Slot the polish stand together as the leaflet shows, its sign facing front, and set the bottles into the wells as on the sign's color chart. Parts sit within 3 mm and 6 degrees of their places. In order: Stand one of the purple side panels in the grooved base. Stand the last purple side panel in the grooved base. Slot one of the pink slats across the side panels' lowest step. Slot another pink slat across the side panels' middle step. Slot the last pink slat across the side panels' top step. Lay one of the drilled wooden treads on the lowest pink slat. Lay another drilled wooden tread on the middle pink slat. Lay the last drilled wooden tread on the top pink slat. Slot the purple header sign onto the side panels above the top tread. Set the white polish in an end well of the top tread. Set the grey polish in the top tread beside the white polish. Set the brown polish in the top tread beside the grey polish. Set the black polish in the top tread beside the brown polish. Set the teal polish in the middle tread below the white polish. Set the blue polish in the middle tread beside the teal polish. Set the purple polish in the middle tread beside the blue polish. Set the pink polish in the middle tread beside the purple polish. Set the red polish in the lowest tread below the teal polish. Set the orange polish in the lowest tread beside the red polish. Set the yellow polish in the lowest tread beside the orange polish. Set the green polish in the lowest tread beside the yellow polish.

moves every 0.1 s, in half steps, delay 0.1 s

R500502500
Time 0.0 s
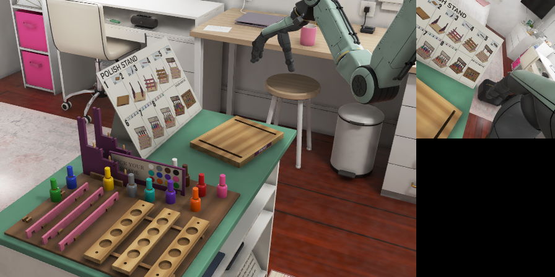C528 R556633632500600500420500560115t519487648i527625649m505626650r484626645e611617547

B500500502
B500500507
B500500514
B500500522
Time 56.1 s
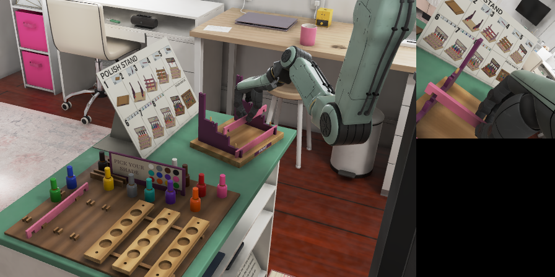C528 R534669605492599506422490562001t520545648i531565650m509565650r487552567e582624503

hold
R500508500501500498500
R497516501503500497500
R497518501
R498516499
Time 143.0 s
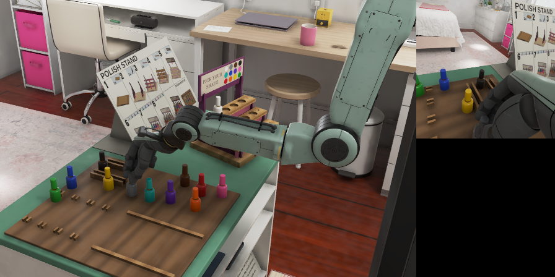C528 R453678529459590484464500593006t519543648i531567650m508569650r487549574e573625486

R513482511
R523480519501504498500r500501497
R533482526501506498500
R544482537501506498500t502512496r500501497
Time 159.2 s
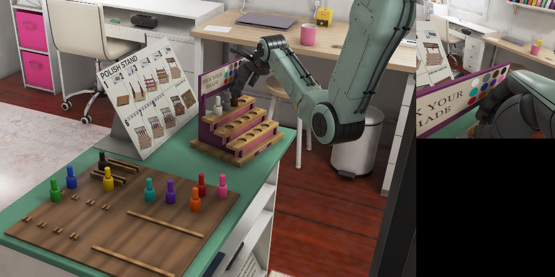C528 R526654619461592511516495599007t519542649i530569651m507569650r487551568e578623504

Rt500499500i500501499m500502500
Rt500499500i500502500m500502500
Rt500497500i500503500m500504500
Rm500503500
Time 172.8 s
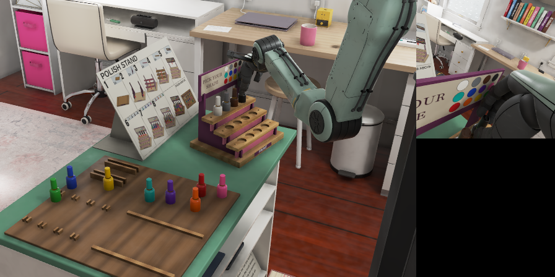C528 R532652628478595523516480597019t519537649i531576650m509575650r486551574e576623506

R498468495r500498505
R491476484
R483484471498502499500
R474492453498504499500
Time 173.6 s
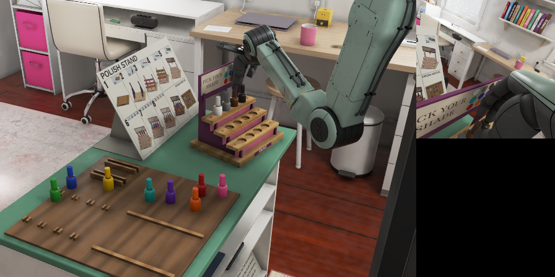C528 R524644612479595522520482596022t519536649i531577650m509577650r487548580e576624499

R442514410494506500500
R442516412494506500500
R440518411494506500500
R439522413492506499500
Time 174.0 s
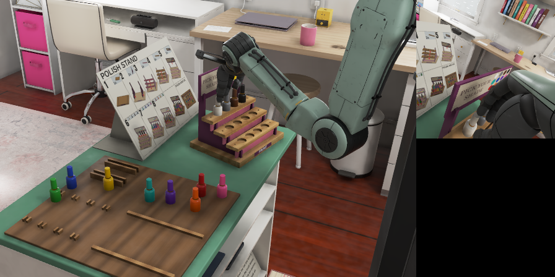C528 R512646592481596520524485596022t519536649i531577650m509577650r487548580e576625492

R438526415492504499500
R438526415492504499500
R440528416492506499500
R440530416492506499500
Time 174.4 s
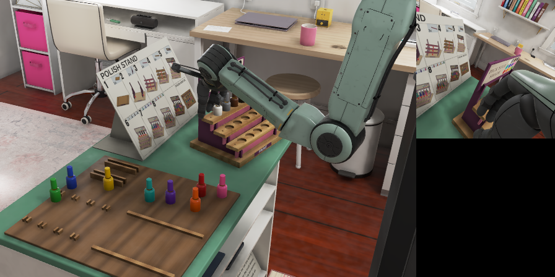C528 R497651571483597517530489595022t519536649i531577650m509577650r487548580e573625489

R440530416492506499500
R441532414492504499500
R440532416493504502500
R441530414491506501500
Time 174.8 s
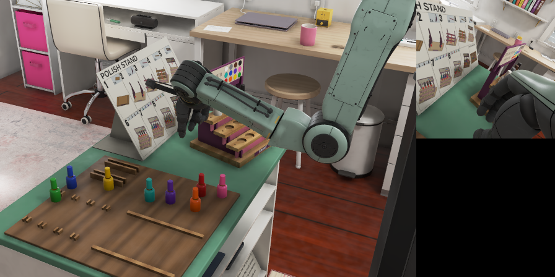C528 R486657554484598514533492594022t519536649i531577650m509577650r487548580e568624488

R440530416492506499500
R443530421492504499500
R447530427492504499500
R456528438494504500500
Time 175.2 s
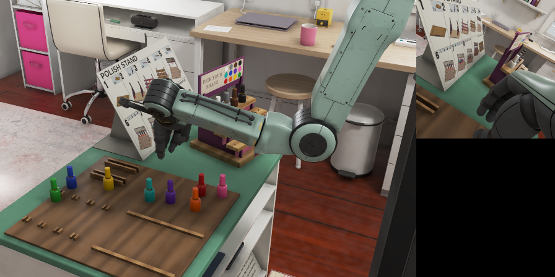C528 R472664533484598510538497592022t519536649i531577650m509577650r487548580e556621485

R468526451496502501500
R480524467496502501500
R485522482
R493514491
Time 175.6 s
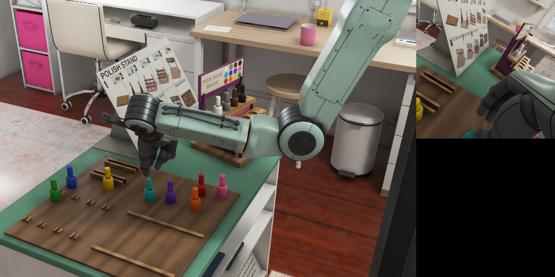C528 R466669524484598508540499591022t519536649i531577650m509577650r487548580e552620484

hold
hold
hold
R501516503
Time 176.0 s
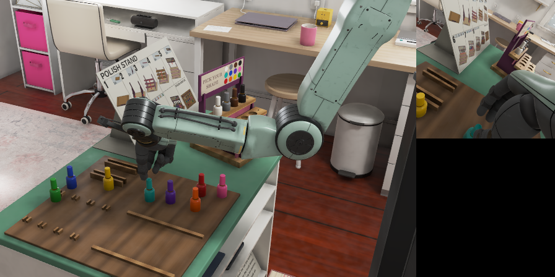C528 R465670523484599507540500591022t519536649i531577650m509577650r487548580e551620484

R501528503
R500534500
R500534500
R500528500
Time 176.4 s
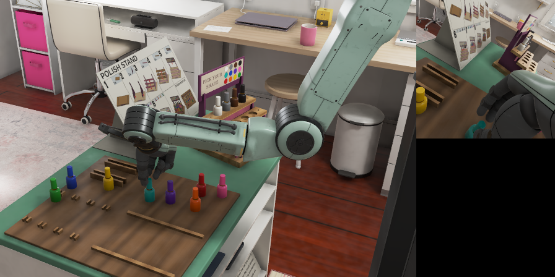C528 R465677523484599507540500591022t519536649i531577650m509577650r487548580e551620484

R500520500
R500510500
hold
Rt500502500i500497500m500498500
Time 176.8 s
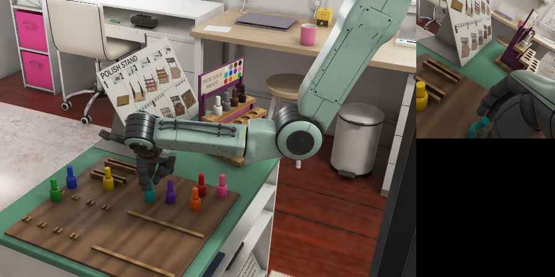C528 R465679523484599507540500591022t519536649i531577650m509577650r487548580e551620484

Rt500506500i500494500m500495500
Ri500493500
Rt500505500i500493500m500495500
Rt500505500i499493500m500495500
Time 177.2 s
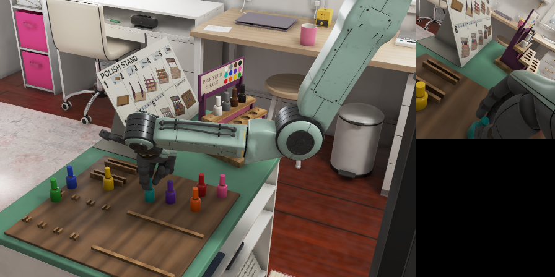C528 R465679523484599507540500591012t519541649i531571650m509573650r487548580e551620484

Rt500505500i499493500m500495500
Rt500500499i499498499m500494500
R501504498t501506498i499496498m499498499
Rt501511496i499495497m499497497r500500497
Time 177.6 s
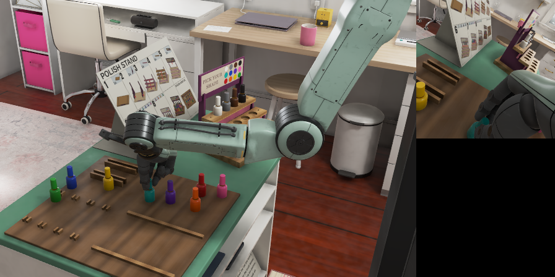C528 R465679523484599507540500591007t519541649i531566651m509568651r487548580e551620484

Rt501512497m499498498r500500496
R500502500
R499492502r500500496
R501482503m500496498
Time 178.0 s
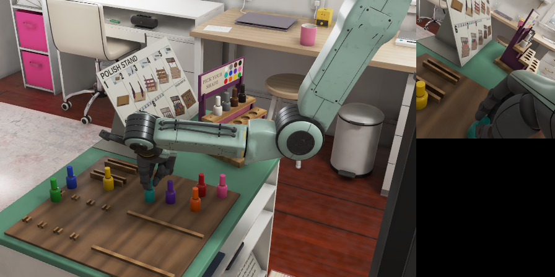C528 R465679523484599507540500592005t519543649i531567650m508569650r487548576e551620484

R504478506r500500497
R512478515r500501497
R522476527
R533478539r500501497
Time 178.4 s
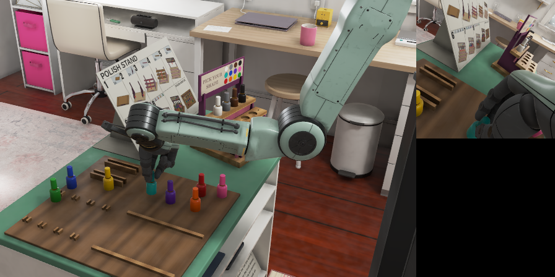C528 R468673526484599507540500592005t519543649i531566650m508569650r487549571e554621485

R542478551501500498500
R551476560501500496500r500501497
R559474569
R565474575501500496500t501511497i499494498m500495498r500502499
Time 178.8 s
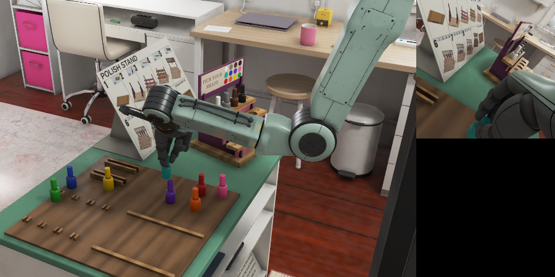C528 R479667540486599507540500592005t519543649i531566650m508569650r487550568e562623487

R567474576t502512496i498493498m500494497r500502499
R564474577503502497500
R564474577503502497500
R564474577501500496500
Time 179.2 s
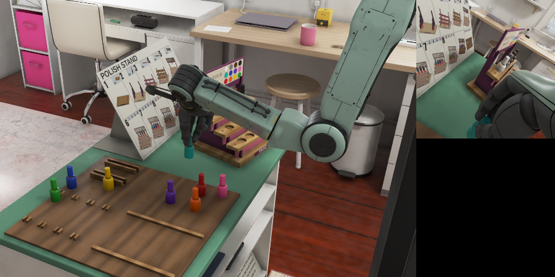C528 R494660557488599507540498592005t519544648i531566650m508569650r486552567e569624489

R565476580501500496500
R563478581503502497500
R560480582503502497500
R557484581503500497500
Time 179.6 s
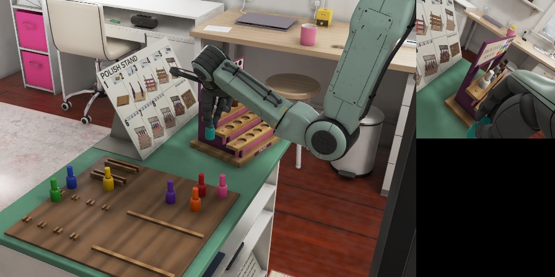C528 R507655573490599507540498591005t519544648i531566650m508569650r486552567e572625491

R548492574
R542498568
R533504556503502497500
R523508542
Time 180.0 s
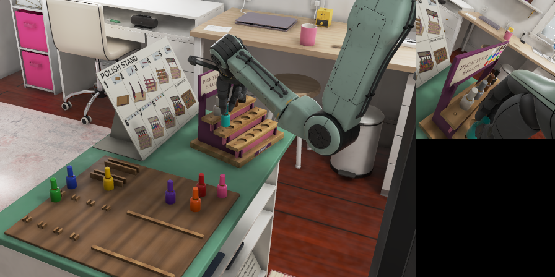C528 R518653589491599508540497591005t519544648i531566650m508569650r486552567e572624495

R514514528
R509516516
hold
R500504500502500501500
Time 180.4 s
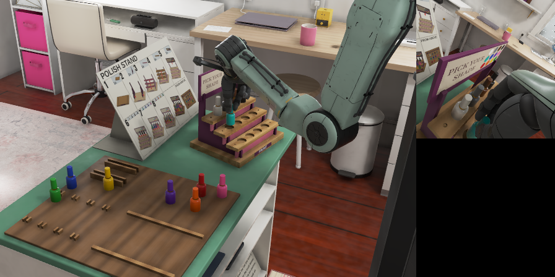C528 R521656595492599509541496591005t519544648i531566650m508569650r486552567e572624498

hold
R500502500
hold
R499504502501500503500
R498506499501500504500
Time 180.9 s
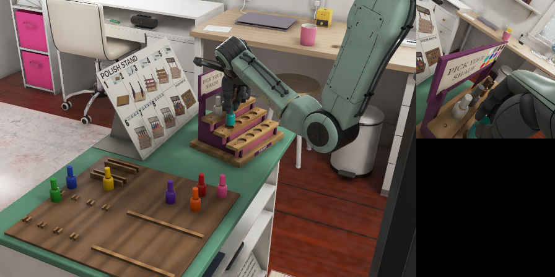C528 R521656595491599509541495591005t519544648i531566650m508569650r486552567e573624497

R498510499501500504500
R498512499499500504500
R500512500
R500512500
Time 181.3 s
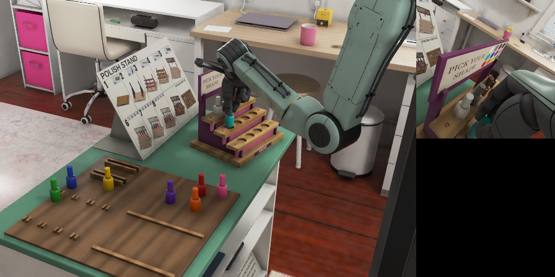C528 R520658595488599509541497591005t519544648i531566650m508569650r486552567e573624497

R500512500
R500512500
R501512498
R501512498
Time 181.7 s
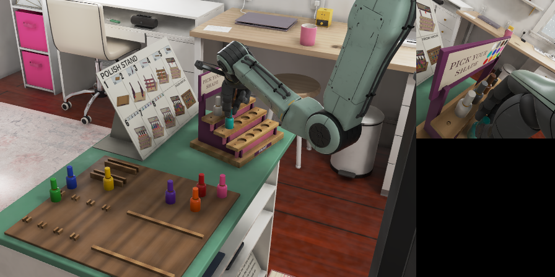C528 R520660595488599509541497591005t519544648i531566650m508569650r486552567e574624496

hold
R502504501
hold
hold
Rt501509497i499495498m500495498
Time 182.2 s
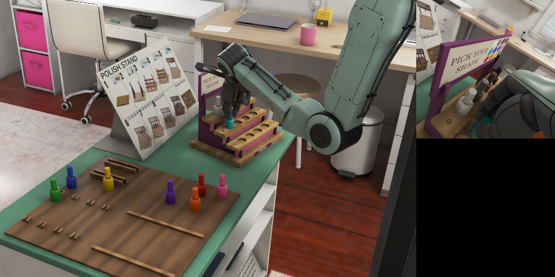C528 R521661595488599509541497591005t519543648i531566650m508569649r486552567e574624496

Rt500503499i500498499m500498499
Rt500499500i500501500m500501500
hold
Ri500501500m500501500
Rt500499500i500501500m500501500
Rt500497500i500503500m500504500
Rt500496500i499504500m500504500
Rt500498500
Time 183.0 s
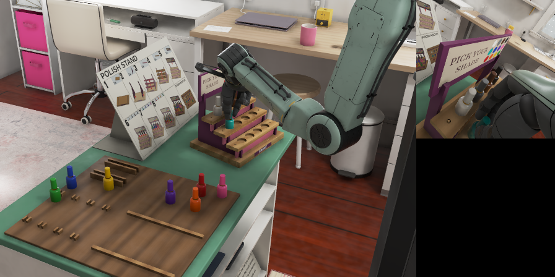C528 R521661595488599509541497591010t519541649i531569650m508572649r486552567e574624496

R498502499i500503500m500500501r500498503
R498500499t501499500i500504500m500500501r500497507
R500486500t501497500i500505500m500502500r500497508
R500472500r500498508
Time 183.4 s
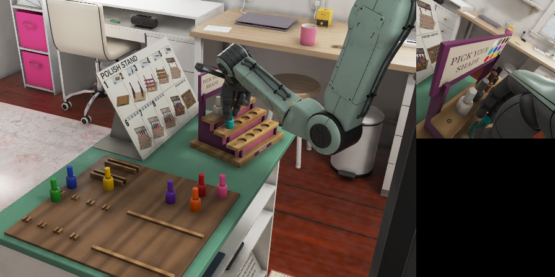C528 R521661594488599509541497591016t519538649i530573650m508574650r487550570e574624496

R498468499r500499506
R495472496500498500500
R485480488499496502500
R472488478501494503500
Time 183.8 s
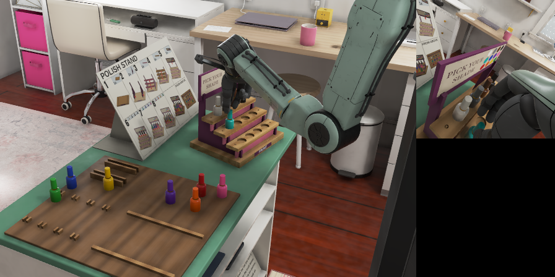C528 R520654594488599509540497592022t519536649i530577650m508576650r487548579e573624497

R459494467501490503500
R445500458501486503500
R430506450501484503500
R419510446499482504500
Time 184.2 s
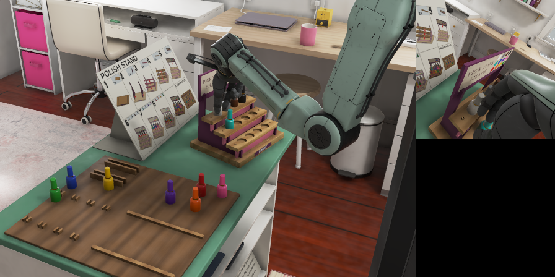C528 R509652586485598509532496595022t519536648i530577650m508576650r487548579e572624494

R413512446498480506500
R410514450498480506500
R406514455500480506500
R405514456500480506500
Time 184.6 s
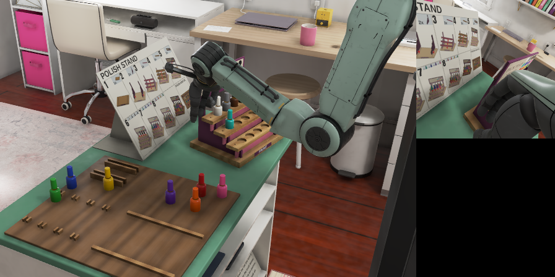C528 R492654575482598507520497598022t519536649i530577650m508576650r487548579e569624494

R404516458498480506500
R404516460498480506500
R404516458499480504500
R404516458499482504500
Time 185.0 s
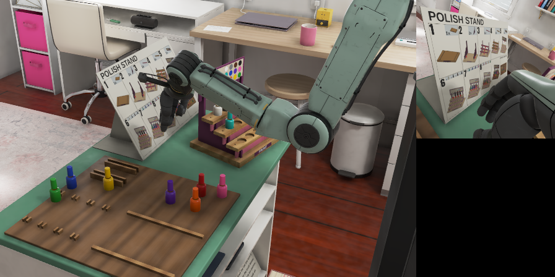C528 R467658564478597503503498600022t519536649i530577650m508576650r487548579e558621495

R404516458498482506500
R405518456498480506500
R405518456498480506500
R407516457498480506500
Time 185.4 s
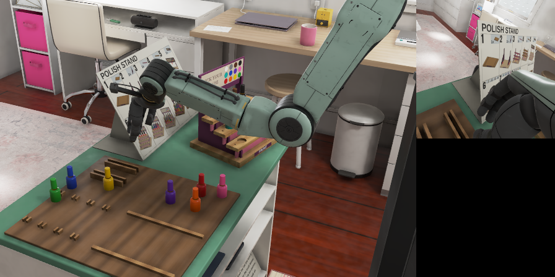C528 R449661556476597499490499600022t520536649i530577650m508576650r487548579e550618496

R405516456498482506500
R407516457498482506500
R411516458498482506500
R419516465498484506500
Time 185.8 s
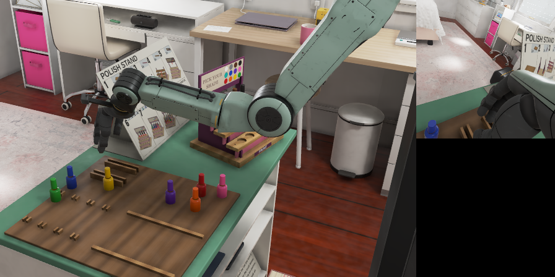C528 R425665544473596493474499597022t520536649i530577650m508576650r487548579e533610496

R433516473498486506500
R447518477499490504500
R464520488499494504500
R479518493499496502500
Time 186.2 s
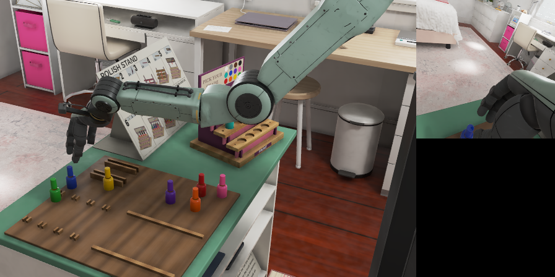C528 R411668538472595490465500594022t520536649i530577650m508576650r487548579e524603497

R492512499
R496504501
R502504501
hold
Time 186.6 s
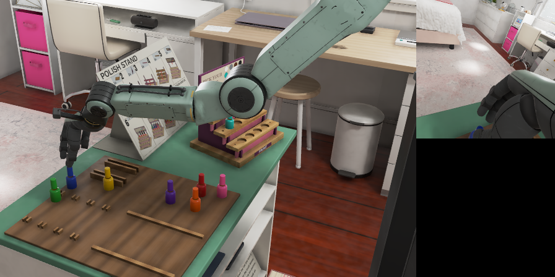C528 R409670537471595489464500593022t520536649i530577650m508576650r487548579e522602497

R499504502
R499514502
R500528500
R500534500
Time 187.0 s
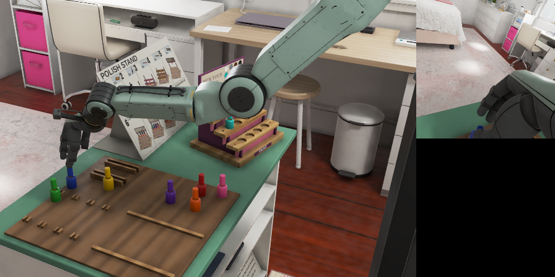C528 R409672537471595489464500593022t520536649i530577650m508576650r487548579e522602497

R500534500
R500528500
R500520500
R500512500
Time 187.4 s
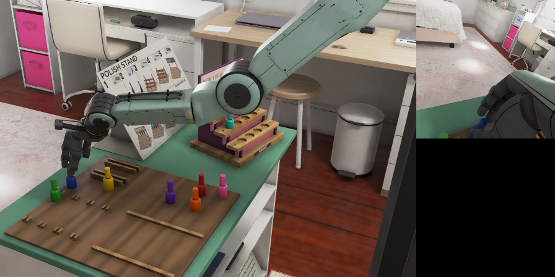C528 R409678537471595489464500593022t520536649i530577650m508576650r487548579e520600497

hold
hold
Rt500502500i501497500m500498500
Rt500505500i501494500m500495500
Ri500494500
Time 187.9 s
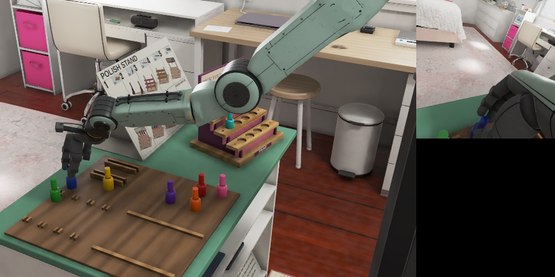C528 R409679537471595489464500593021t520536649i530576650m508576650r487548579e520600498

R499502497t500504500i500493499m500495500
Rt500504500i500493499m500495500
R500502500t500504500i500494500m500495500
Rt499500500i499500500m500499500
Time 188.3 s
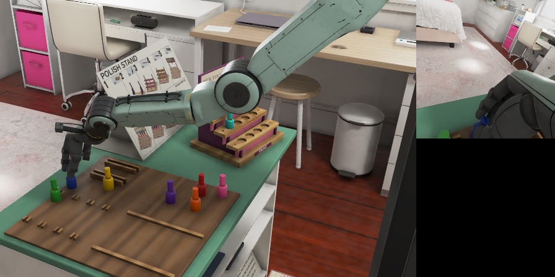C528 R409679537471595489464500593008t520541649i531568650m508569650r487548579e520600497

Rt500505498i499499499m500498498
Rt501510497i499497498m499496498r500500497
Rt502513496i499495498m499495497r500500496
R498500499
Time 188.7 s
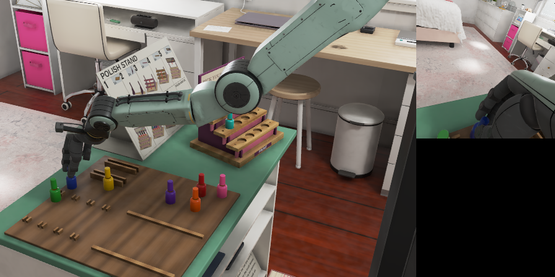C528 R409679537471595489464500593007t520542648i531568650m508569650r487548579e520600497

R498492499i499494498m500493497r500500497
R499480502t501511497r500500497
R509472505r500500497
R518468508r500501497
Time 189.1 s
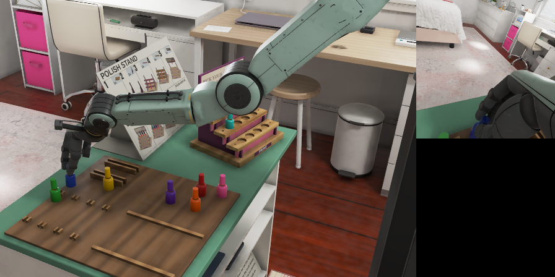C528 R409677537471595489464500593006t520543648i531567650m508569650r487548574e521601497

R531464515500504500500r500501497
R545460522500506500500
R562460530501506498500r500501497
R575458534501508498500
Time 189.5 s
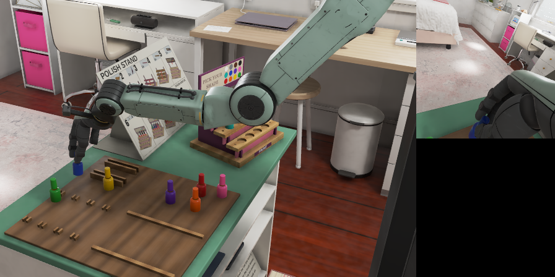C528 R416668541471595490467499594006t520543648i531567650m508569650r487549570e530608497

R582458539501510498500
R586460540501510498500r500502499
R587462541501510498500
R587464543501510496500
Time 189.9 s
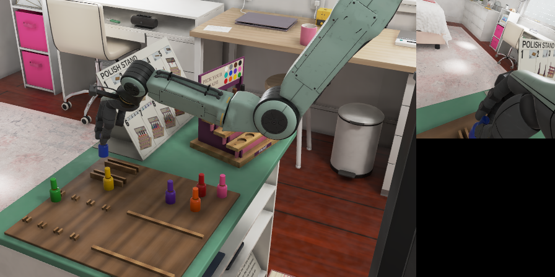C528 R434658549471595493473499596006t520543648i531567650m508569650r487551568e544616497

R589464544501512496500
R589466544501512498500
R588466545501510496500
R587466549501510496500
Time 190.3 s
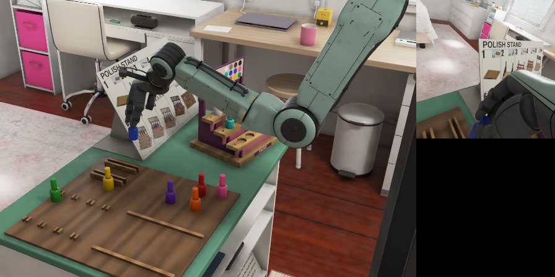C528 R454649558471596496481498598006t520543648i531567650m508569650r487552568e555620496

R587466549501510496500
R587468549501510496500
R584466550503510497500
R585468553503510497500
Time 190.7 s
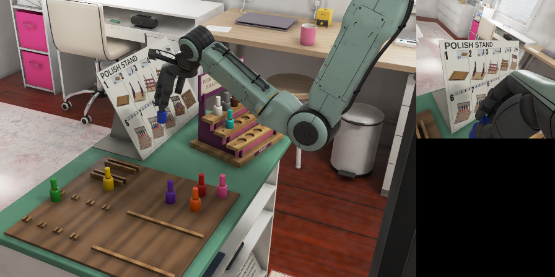C528 R473641569473596499488498599006t520543648i531567650m508569650r487552568e563622497

R585470555503512497500
R587472556503512497500
R587478556501510496500
R586484557501510496500
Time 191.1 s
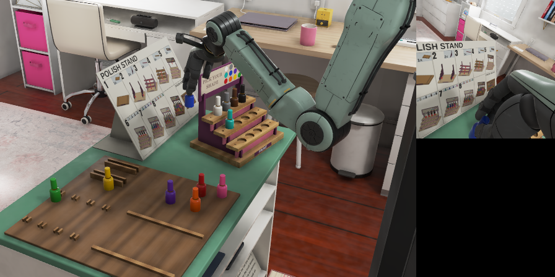C528 R493634581474596503496496600006t520543648i531567650m508569650r487552568e568623498

R588492558503512497500
R587504556503514497500
R583526552501514496500
R577546546499514496500
